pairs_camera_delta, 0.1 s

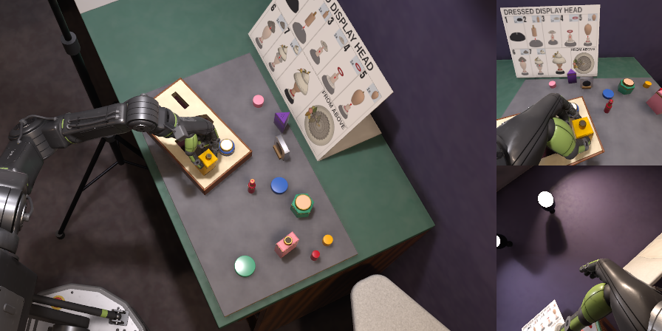R -149 425 984, 30 -87 39, 93 18 -33, 96, tips 15 -12 123, 21 106 124, 4 106 125, -13 107 122, -28 104 102. L -96 -19 1486, 23 75 62, -72 56 -41, 19, tips 15 -22 124, 15 -66 125, 7 -45 63, -10 -43 56, -22 -42 50. Base. Camera 1486, 3 -36 -93

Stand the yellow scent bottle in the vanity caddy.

R: position x=+0 y=+0 z=+0 rotation rx=+0.1 ry=+0.1 rz=+0.0 | L: position x=+0 y=-2 z=+6 rotation rx=+0.4 ry=+0.3 rz=+0.3 grip=-15 thumb thumb_x=+2 thumb_y=-18 thumb_z=-4 index index_x=+2 index_y=+16 index_z=-5 middle middle_x=+0 middle_y=+0 middle_z=+0 ring ring_x=+0 ring_y=+1 ring_z=+0 little little_x=+1 little_y=+0 little_z=+0 | base forward=+0 left=+0 turn_left=+0.0
